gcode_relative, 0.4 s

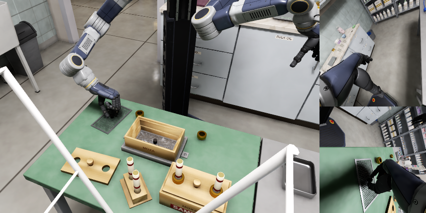R 364 -369 20, 37 1 -93, -3 100 0, 7, tips 15 31 124, 15 62 126, 7 44 74, -10 40 66, -22 39 60. L 448 315 255, 4 -2 -100, 20 -98 3, 96, tips 15 12 123, 21 -106 124, 4 -106 125, -13 -107 122, -28 -104 102. Base. Camera 1086 -282 682, -74 11 -66, 14 99 1

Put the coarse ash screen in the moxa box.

T1 G91 G1 X-0.4 Y-0.6 Z-1.4 A0.0 B0.0 C0.0 S0.0
T1 M100 (thumb) 1.3 7.1 -1.5
T1 M100 (index) 1.5 -9.1 -2.1
T1 M100 (middle) 0.9 -0.3 -1.5
T1 M100 (little) 0.8 0.1 -1.0
